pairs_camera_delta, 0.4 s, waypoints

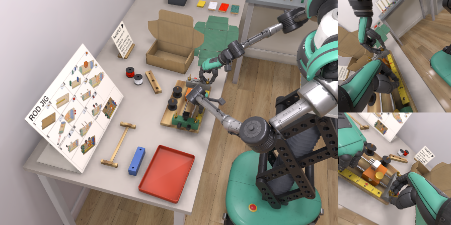R 183 -151 1591, 0 66 75, -97 -19 17, 14, tips 15 32 125, 24 64 126, 6 57 126, -10 41 66, -22 39 60. L 144 -10 1502, -1 67 75, -27 72 -64, 0, tips 14 -40 124, 17 -51 125, 6 -44 68, -10 -41 61, -21 -40 55. Base. Camera 1157, 1 -67 -75

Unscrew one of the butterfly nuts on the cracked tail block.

R: position x=+0 y=+0 z=+1 rotation rx=+0.1 ry=-15.8 rz=-18.2 grip=-14 thumb thumb_x=+1 thumb_y=+18 thumb_z=-6 index index_x=-1 index_y=-8 index_z=-2 middle middle_x=+0 middle_y=-5 middle_z=-4 ring ring_x=+0 ring_y=+0 ring_z=-4 little little_x=+1 little_y=+0 little_z=-3 | L: position x=+0 y=+3 z=+3 rotation rx=-0.1 ry=+0.1 rz=+0.0 grip=+1 thumb thumb_x=+1 thumb_y=-4 thumb_z=-1 index index_x=+0 index_y=+5 index_z=-1 middle middle_x=+0 middle_y=+0 middle_z=+0 ring ring_x=+0 ring_y=+0 ring_z=+0 little little_x=+1 little_y=+0 little_z=+1 | base forward=+0 left=+0 turn_left=+0.0
